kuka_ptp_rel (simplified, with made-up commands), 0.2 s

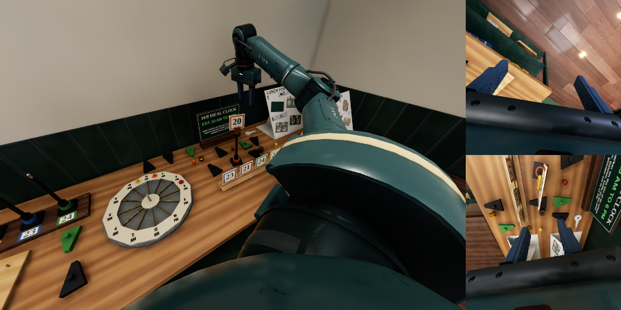R joints 92 74 -67 67 -108 113 -92, 421 -611 330, -1 -13 -99, 99 -17 1, 45. L joints -30 79 55 122 94 -115 32, 291 439 285, 0 0 -100, -12 99 0, 110. Torso joints 433. Base. Head -53 40. Camera 81 -68 571, 46 -61 -64, -80 -60 0

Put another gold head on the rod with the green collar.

R: PTP_REL {A1 -2.26, A2 6.21, A3 -0.44, A4 2.00, A5 0.11, A6 -3.77, A7 -7.32}
L: PTP_REL {A1 -0.01, A2 -0.02, A3 0.00, A4 -0.04, A5 -0.02, A6 0.00, A7 -0.05}
